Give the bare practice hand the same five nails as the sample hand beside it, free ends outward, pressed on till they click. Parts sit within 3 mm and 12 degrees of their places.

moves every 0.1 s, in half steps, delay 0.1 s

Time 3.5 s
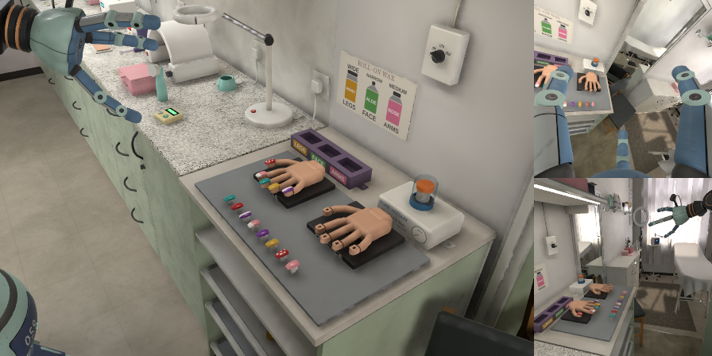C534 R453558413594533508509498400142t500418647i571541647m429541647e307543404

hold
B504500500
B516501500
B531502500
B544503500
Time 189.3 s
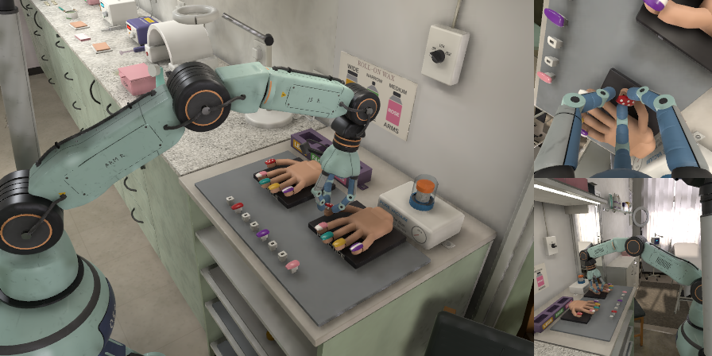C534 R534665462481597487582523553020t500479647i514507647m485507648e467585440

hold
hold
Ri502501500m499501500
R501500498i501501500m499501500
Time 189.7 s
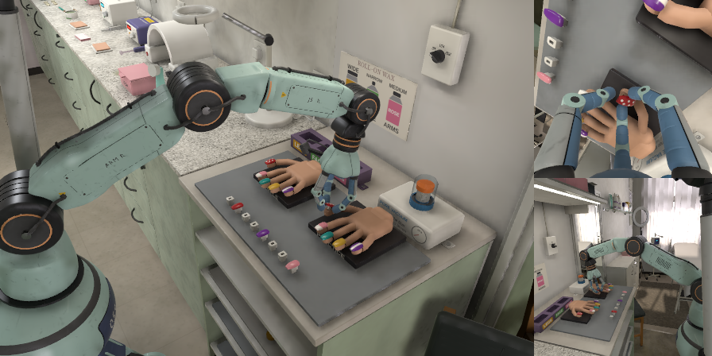C534 R534665462481597487582523553023t500479647i516508647m483508648e467585440

Ri501502500m499502500
Ri501502500
Rm499502500
Ri501501500
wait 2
Rt500499500i501501499m499500499
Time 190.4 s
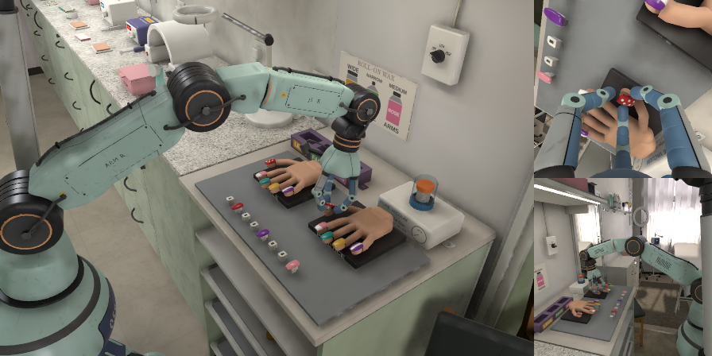C534 R535665461481597487582523553027t500478647i518511647m481510647e467585440

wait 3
R500498500
R500496500
R500492500502498496500
R500488500506498489500
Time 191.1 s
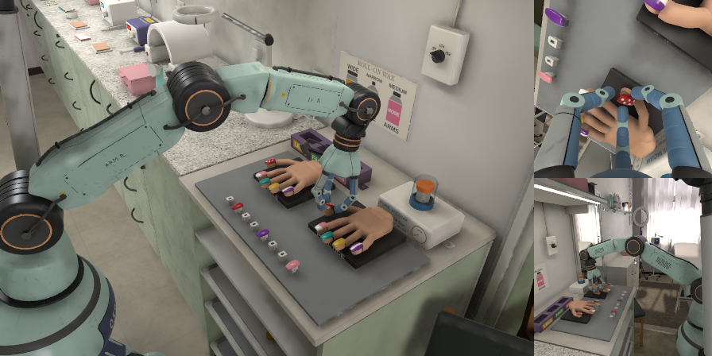C534 R535665461481597488582523553028t500478647i519511646m481511647e467585440

R498486499512500481500
R495484497517500477500
R492486494517500475500
R494490495518500474500
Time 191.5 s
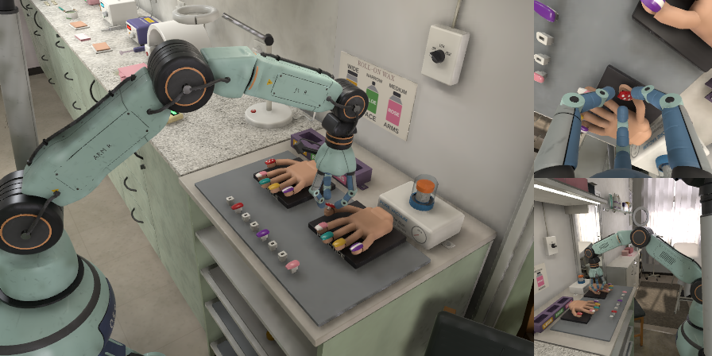C534 R534662461495600497584506555028t500478647i519511647m481511647e461573436

R495494497514500478500
hold
R500500500
hold
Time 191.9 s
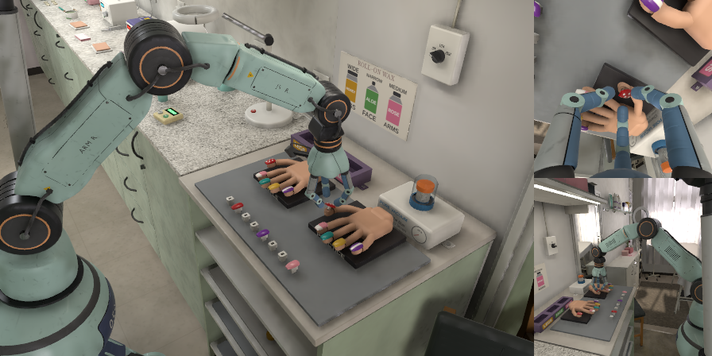C534 R534661461508600505583491554028t500478647i519511647m481511647e453563432

hold
hold
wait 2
Rt500505500i496497500m505498500
hold
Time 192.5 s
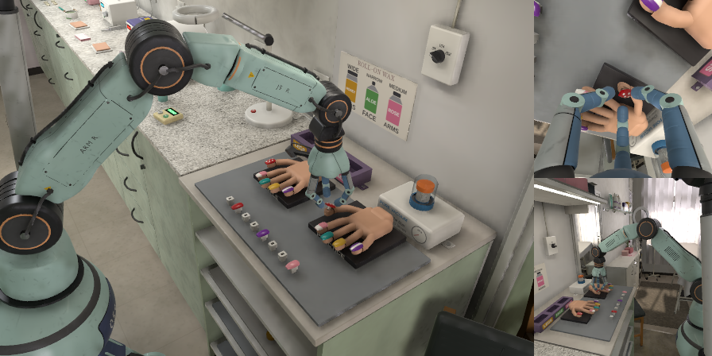C534 R534661461507600505583491554028t500478647i519511646m481511647e454563432

Rt500505500i496497500m505498500
Rt500505500i496498500m505497500
Rt500505500i496498500m505497500
Rt500505500i496498500m505497500
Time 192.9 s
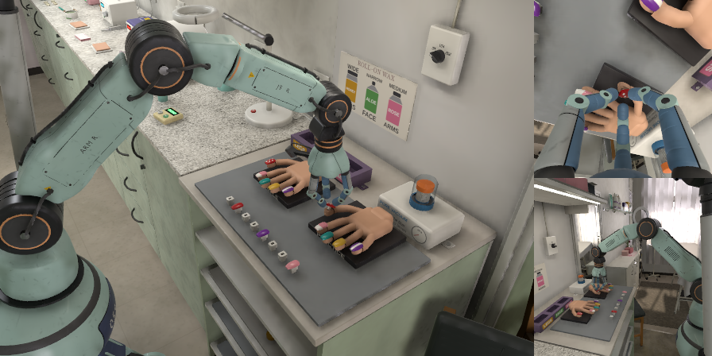C534 R534661461507600505583491554017t500484647i515508647m486508647e454563432

Rt500505500i495497500m505497500
Rt500505500i495497500m505497500
Rt500505500i495497500m506497499
Rt500505500i495497500m505497499
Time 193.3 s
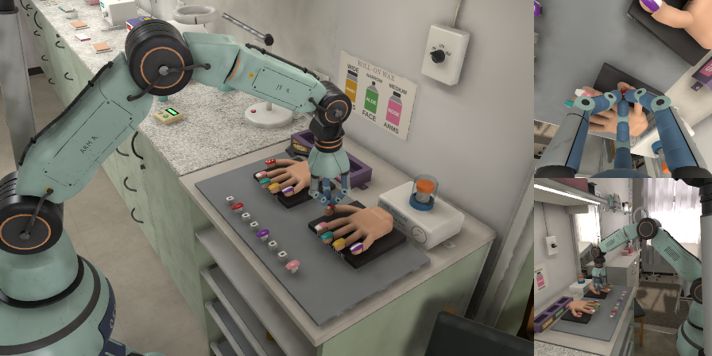C534 R534661461507600505583491554004t500490647i510505647m492505647e454563432

R500502500t500501499i498499499m502499499
R500504500t500505498i494497497m507496497
R500508500t500506497
R500510500i494497497m507496496
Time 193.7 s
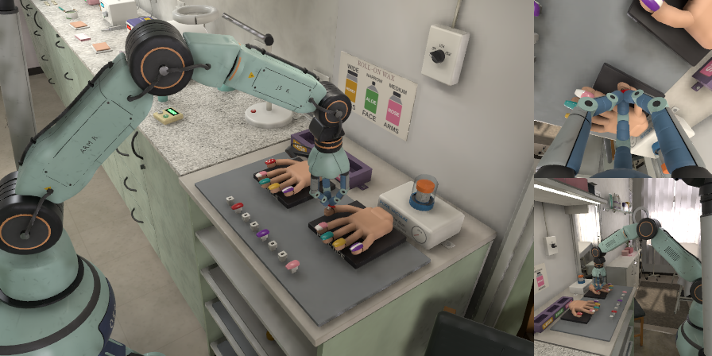C534 R534661461507600505583491554000t500492647i507504647m494504648e454564432

R500510500t500507497i492495496m509494495
R500514500t500511494i486492491m515491490
R500518500t500515492i482490488m519489487
R502520501t500513493i484491490m517490489
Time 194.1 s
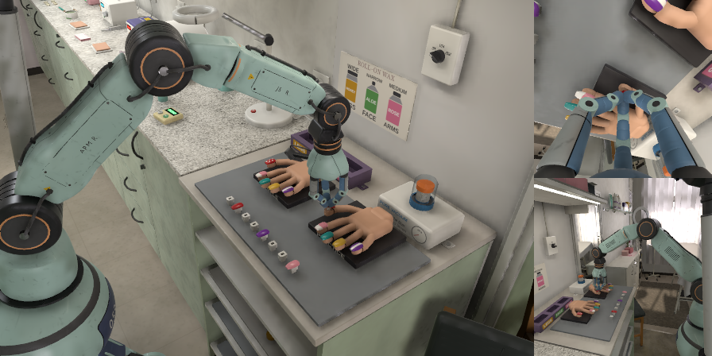C534 R533662460507600504584492554000t500493647i507504647m495503647e454564432

R504522502t500509496i490495494m511493493
R504524502t500508496i491496495m509495495
R503528504t500510495m511495494
R503526504t500511494i489496493m512495493
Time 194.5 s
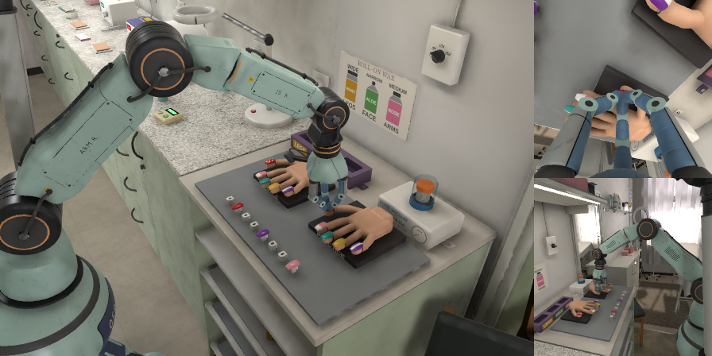C534 R533664460507600504584491554000t500492648i506502646m495501647e454564432

Rt500512494i488495493m513495493
R503524504t500513493i487495492m514494492
Rt500514493i486494492m515493491
Rt500515492i485493491m516493490
Ri484493490m517492490
Rt500516491i483492489m518491488
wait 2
R503498504t500511494i488495493m513494492
R501472503t500489500i508506500m492506500
